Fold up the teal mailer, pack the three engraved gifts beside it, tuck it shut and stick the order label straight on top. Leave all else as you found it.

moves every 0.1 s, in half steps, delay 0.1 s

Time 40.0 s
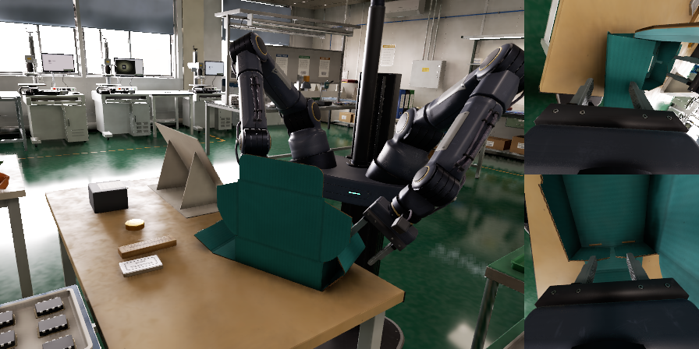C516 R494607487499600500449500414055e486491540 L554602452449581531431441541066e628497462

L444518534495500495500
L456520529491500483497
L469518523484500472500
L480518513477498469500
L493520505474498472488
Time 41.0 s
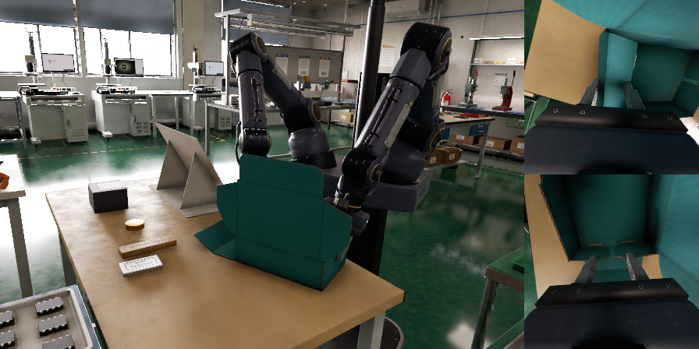C516 R494607487499600500449500414055e486491540 L543612458478597497415482550045e588486478

L505526491461498498490
L508522489464498503490
L506518489469498509490
L510514488475498510488
L508512489481500509500
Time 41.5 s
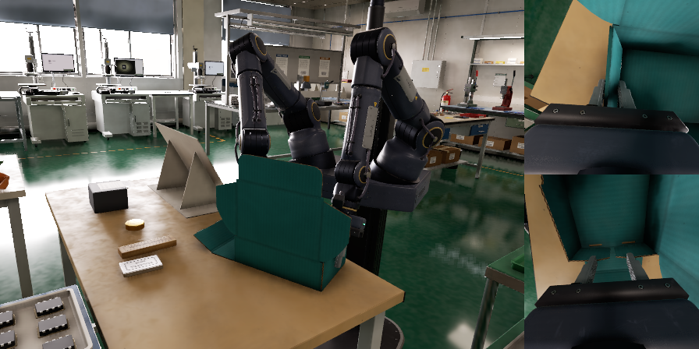C516 R494606487500600500449500414055e486491540 L544617455477590463414500551020e562489498

L507510491489500506500
hold
hold
hold
L504506489
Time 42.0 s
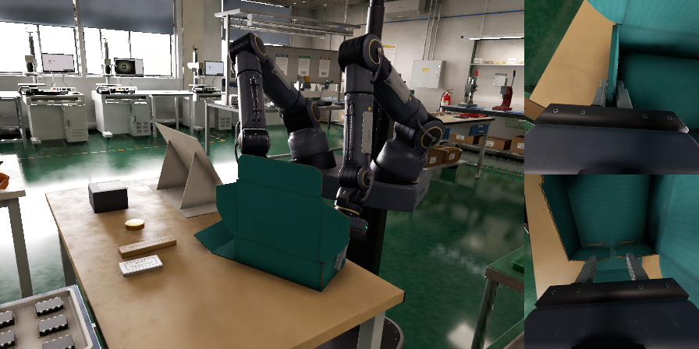C516 R494606487500600500449500414055e486491540 L544618454473586457414499552016e560491499

L502504484500498498495
L504504485
hold
L506502497
hold
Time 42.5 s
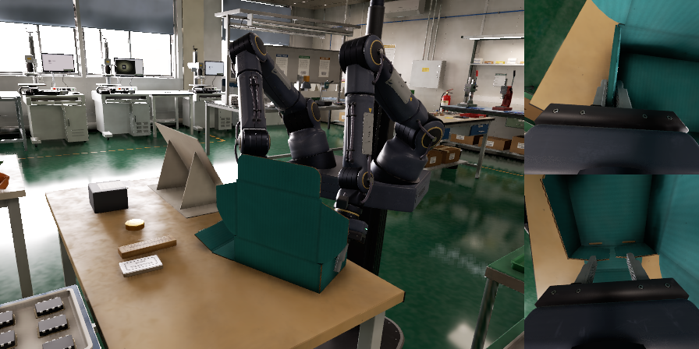C516 R494606487500600500449500414055e486491540 L544618452473586457415499552014e561492497

hold
L506502497500498498496
L506508497500498498505
L504514499500498498505
L504520499500498498505
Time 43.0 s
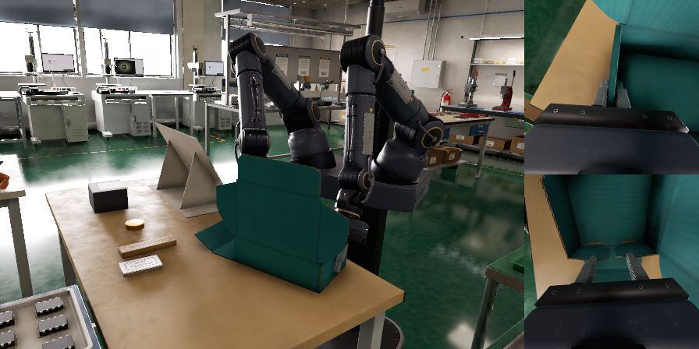C516 R494606487500600500449500414055e486491540 L544618452473587458415499552013e561492497

L504524499
L504526499500498498505
L504526499500498498505
L502530500
L502532500498498500505
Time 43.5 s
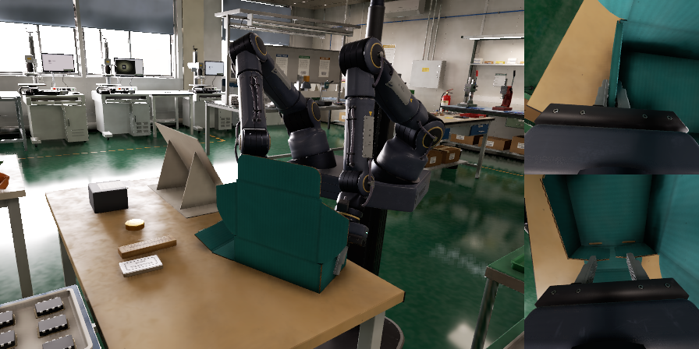C516 R494606487499600500449499414055e486491540 L544620452474587458415499552011e560494496

L502536500496498501505
L500538500
hold
hold
L500534498494498503505
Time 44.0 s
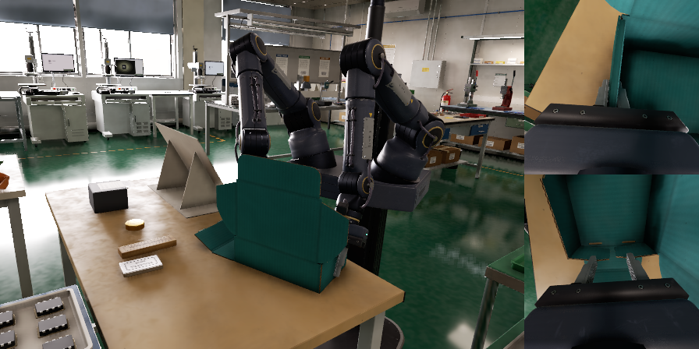C516 R494606487499600500449499414055e486491540 L545621452475588459415500552010e560494495

hold
hold
R498498500 L500534498494498503520
R493484497 L500532498
R487472496500510500500 L500530498
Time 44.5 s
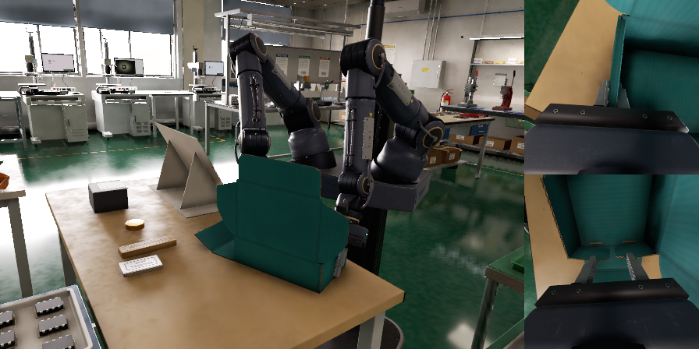C516 R494606487500600500449500414056e486491540 L545621452475588460415499552010e560494495

R484468498500520500500 L500526498
R477476505500528500500 L501524494490500498500
R470488513500534500500 L500524488485504492500
R466500519500536500500 L500524486482506490500
R469506521500536500460 L497524482485506492500
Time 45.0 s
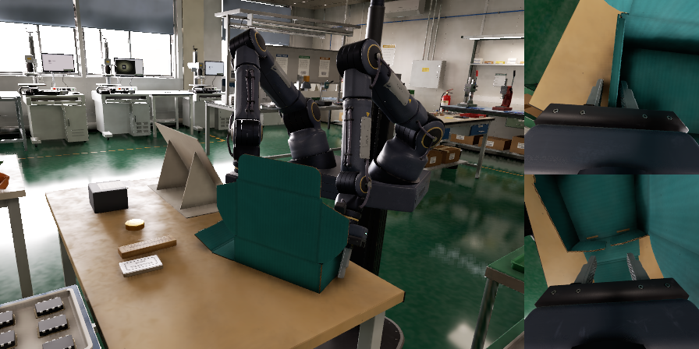C516 R487600489500600500431500428056e486487545 L545622452479588458416506554030e556495500

R471510520500538500460e488500514 L494520487492502501500
R470510519500538500460 L490514489498500510500
R470510519500536500460 L489508494500500516500
R471508520500536500461 L492504497502500516500
R473508522500536500500 L496504499502498512500
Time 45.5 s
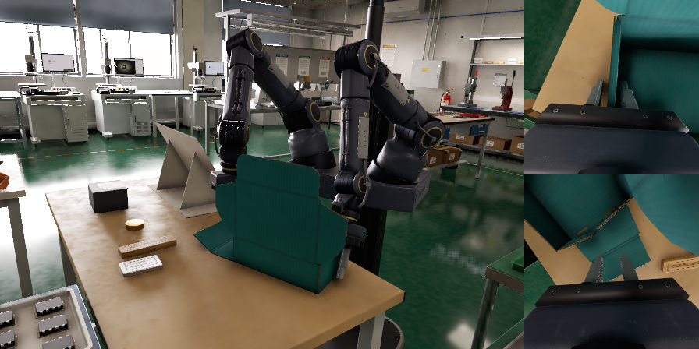C516 R479603494500600500412500453025e483487547 L544621451477588458417504555030e558495497

R473508524500536502500 L500504498
R473508524500536500500
R473508522500536500500
R471510522500536500500
R473510522500538500500
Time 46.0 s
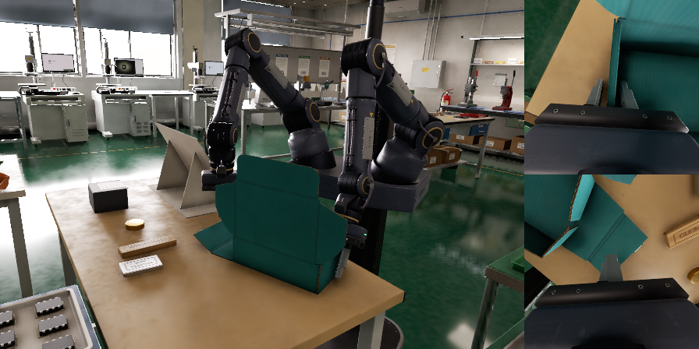C516 R471605500500600500401500486000e482487549 L543621451473587459416500555030e561494494

R471508522500538502500 L502506500498500500500
R473508522500536502500
R475512522500536500500
R477516520500536500500
R480522517500536500500
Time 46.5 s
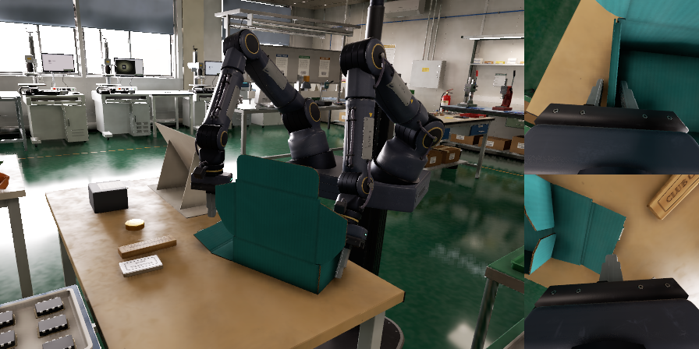C516 R464608505500600500402500520000e481487550 L543621451473587459416500555030e561494495

R488528514500538500500
R494532511500536500500
R501532506500534502500
R504534501500522502500
R506530499498508500500
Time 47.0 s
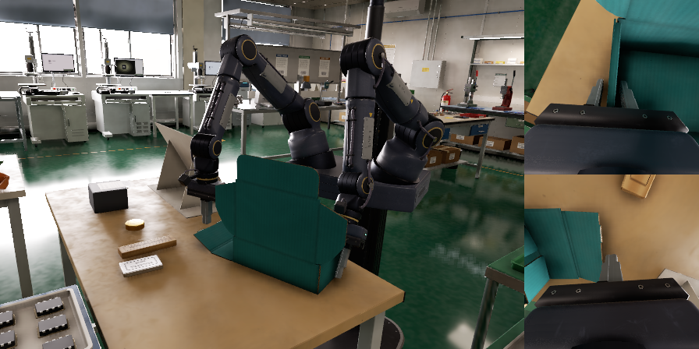C516 R460617509500600501416500554000e480492545 L543621451473587459416500555030e561494495

R511510494495500495500
R519488491492500489500
R524474486487500480500
R528468484482500472500
R532470481480500471500
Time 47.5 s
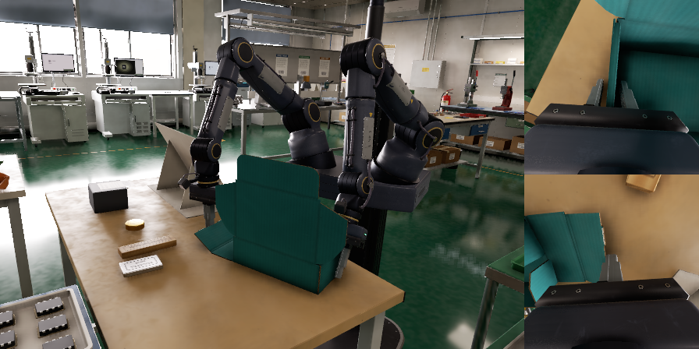C516 R463617507508600495417510555000e476493550 L543621451473587459416500555030e561494495

R533472479479500469522
R530482483479498469500
R521488489479498469540
R519488489479500469540
R522480487479500469540
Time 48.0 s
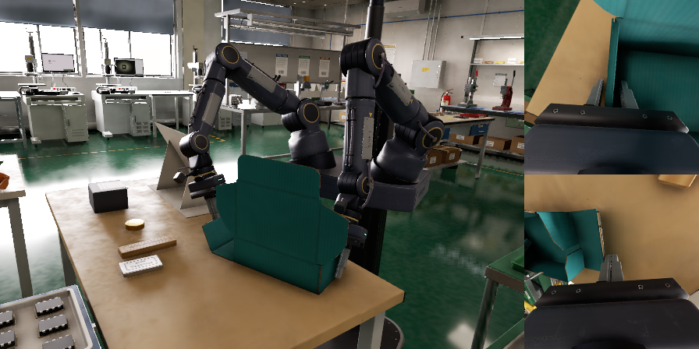C516 R470611502535591477424542550007e465498565 L543621451473587459416500555030e561494495

R530474481487500480540
R539474476493500491530
R556472466497500496500
R567476460
R567486458
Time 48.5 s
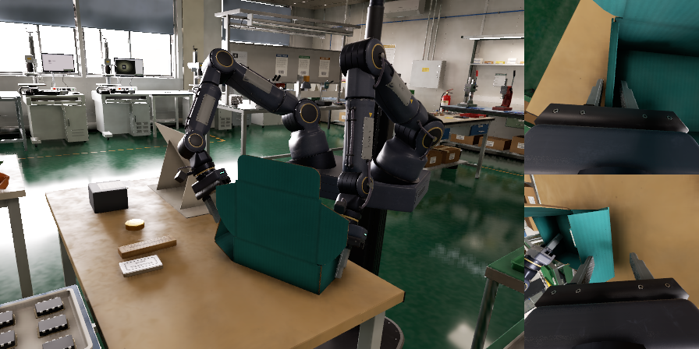C516 R478605496549581468432559544065e462501569 L543621451473587459416500555030e561494494

R567496460
R563508462500500502500
R558518465503500506500
R545520473511500517497
R534518481518500526500
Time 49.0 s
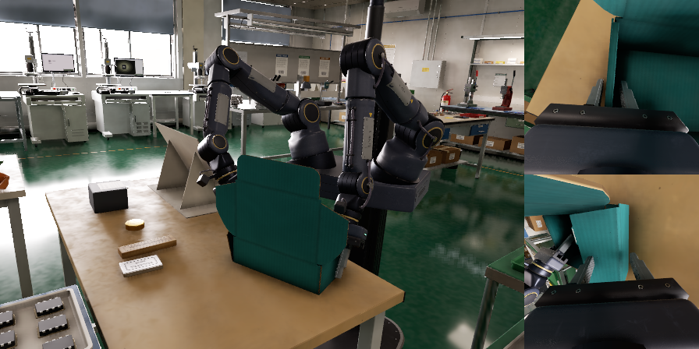C516 R495605486548582468432558545066e467499558 L543621451473587459416500555030e561494495

R521518489519500534500
R507520495515502536490
R500520498508504539500
R494522501504506540490 L502506500
R492524501500506538500
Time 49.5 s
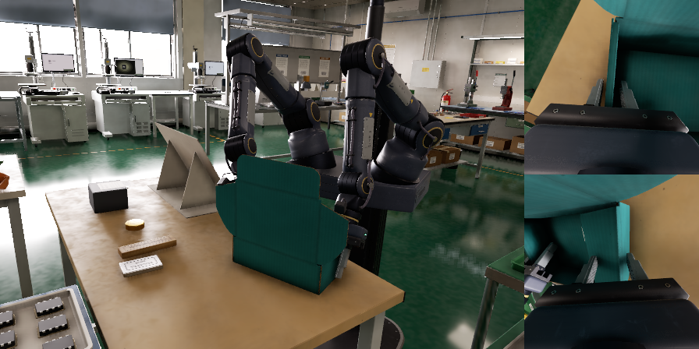C516 R499610483521595479420529552054e487490540 L543621451473587459416500555030e560494495

R492526501496504539490
R488524504491502538486
R488522502485502535485
R486520502480502531500
R486518502479502525490
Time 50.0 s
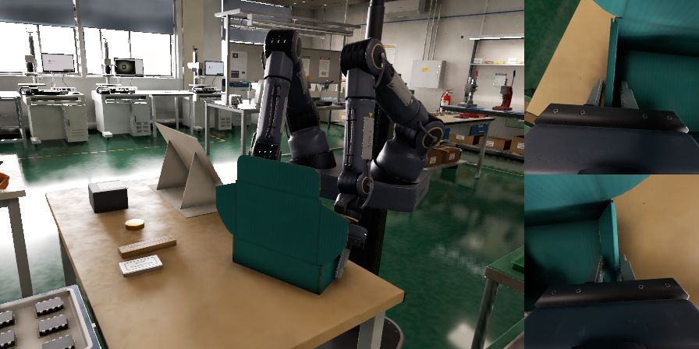C516 R496616483485594470416504555022e520488524 L543621451473587459416500555030e560494495

R484516504481500519500
R484514504484500513500
R487510506493502507500
hold
hold
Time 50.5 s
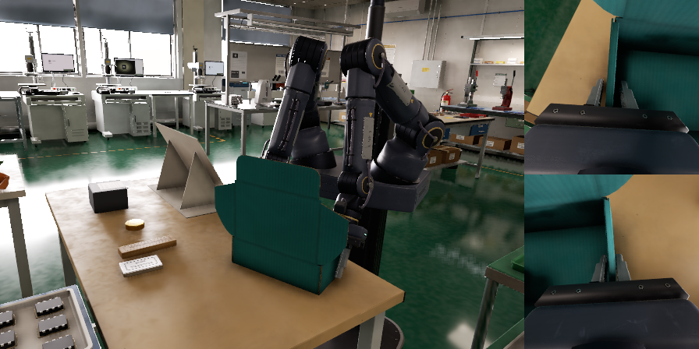C516 R494618483474587458416501554015e529492519 L543621451473587459416500555030e560494495

hold
hold
hold
hold
hold
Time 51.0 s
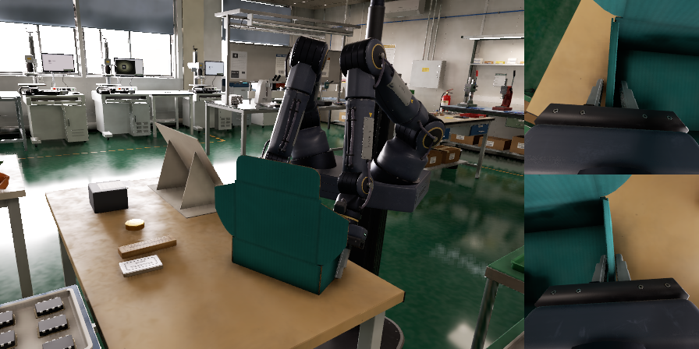C516 R494618483473587458416501555015e529492519 L543621451473587459416500555030e560494495

hold
hold
hold
hold
R497504505500500502495
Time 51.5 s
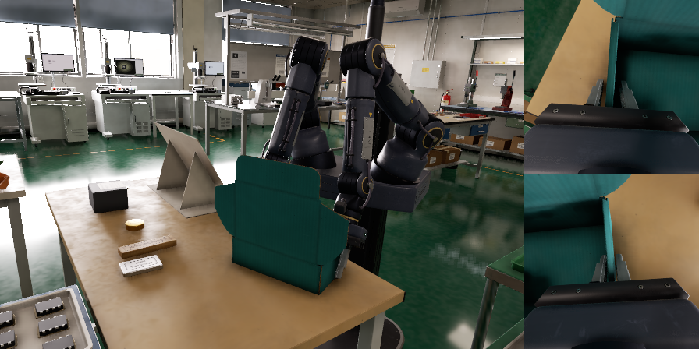C516 R494618483473587458416501555015e529492519 L543621451473587459416500555030e560494495

hold
hold
hold
hold
R497502505502502500497
